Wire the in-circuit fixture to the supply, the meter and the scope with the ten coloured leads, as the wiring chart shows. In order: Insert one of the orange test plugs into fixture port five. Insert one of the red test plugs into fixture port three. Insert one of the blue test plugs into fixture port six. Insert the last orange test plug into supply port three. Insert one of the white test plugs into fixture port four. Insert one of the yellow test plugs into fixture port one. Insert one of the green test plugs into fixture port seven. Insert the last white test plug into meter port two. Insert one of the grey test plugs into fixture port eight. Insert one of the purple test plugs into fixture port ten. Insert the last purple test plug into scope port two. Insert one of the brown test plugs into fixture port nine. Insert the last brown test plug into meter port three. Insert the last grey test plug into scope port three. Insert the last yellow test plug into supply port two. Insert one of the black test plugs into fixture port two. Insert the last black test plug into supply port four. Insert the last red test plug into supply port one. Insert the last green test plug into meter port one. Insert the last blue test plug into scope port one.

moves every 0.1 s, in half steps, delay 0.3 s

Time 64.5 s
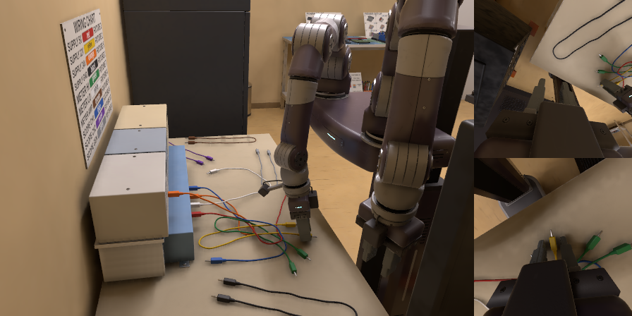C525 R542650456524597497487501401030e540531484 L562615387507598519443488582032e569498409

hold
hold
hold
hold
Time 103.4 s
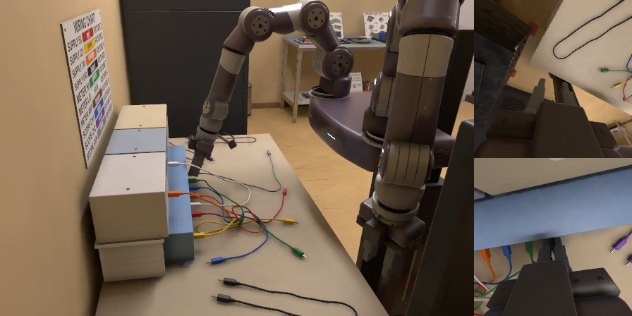C525 R460642524468595494482500598011e507525535 L563615388507598519443488582032e569498409

R490498501
R498498501
hold
R498498501
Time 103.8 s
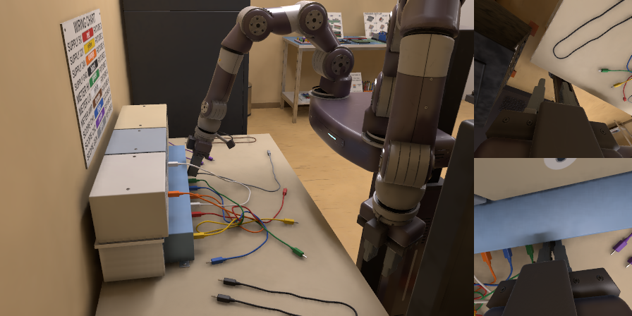C525 R459642524468595494482500598011e506525535 L563615388507598519443488582032e569498409

hold
hold
R500500500500500500519
R502500499
R504500501
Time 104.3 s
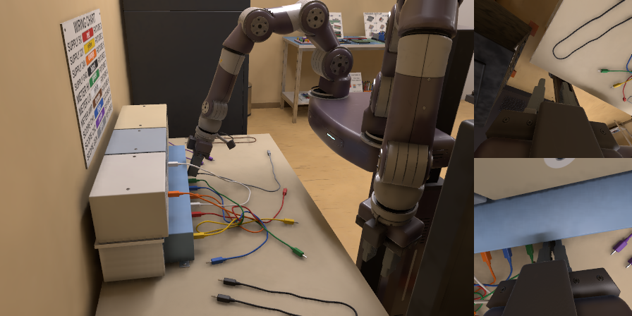C525 R459642524467594494482500598011e507525535 L562615387507598519443488582032e569498409

hold
R502498501
hold
hold
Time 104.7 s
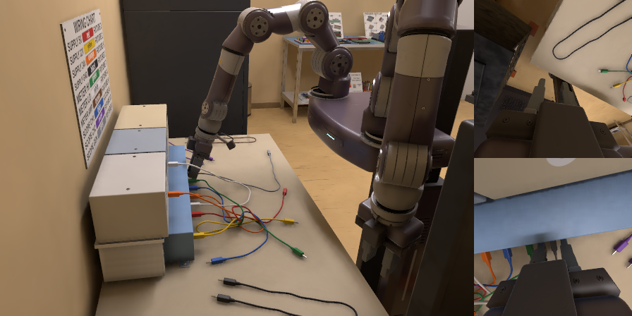C525 R459642524468594494482500598030e508526535 L562615387507598519443488582032e569498409

hold
hold
hold
R503498503
hold
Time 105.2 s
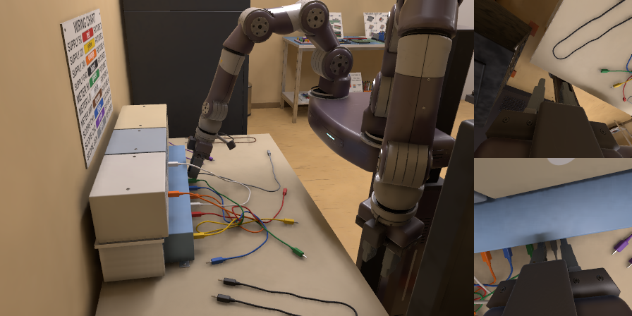C525 R459642524468594494482500598030e508526535 L562615387507598519443488582032e569498409

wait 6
R502498501
hold
Re505502503
Re505504503
Re505502503
Re505502503
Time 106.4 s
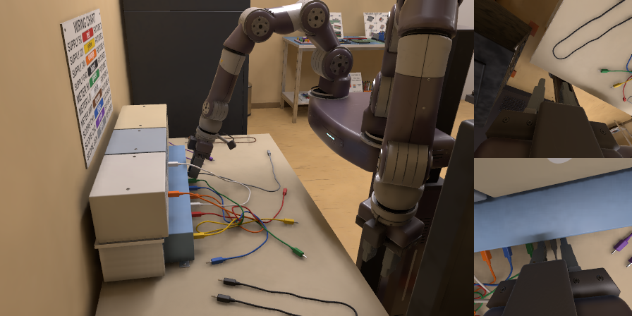C525 R459642524467594494482500598030e508526535 L562615387507598519443488582032e569498409

Re514508504
Re516510506
Re523512506
R502498501e502500501
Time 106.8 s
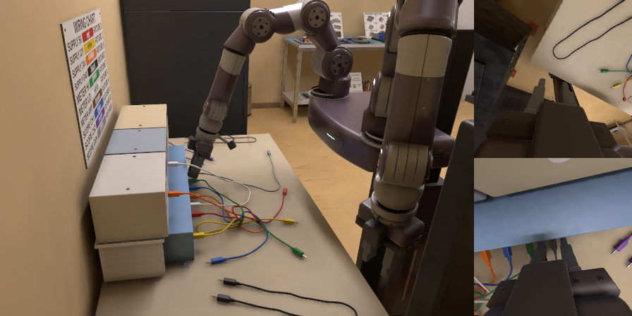C525 R459642524467594494482500598030e508526535 L562615387507598519443488582032e569498409

R505492503e505494503
R509484504e511486503
R516472506500496500500e514476506
R521462509502492499500e537476514 Le499496496
R519464517505482496500e516468514 Le499498498
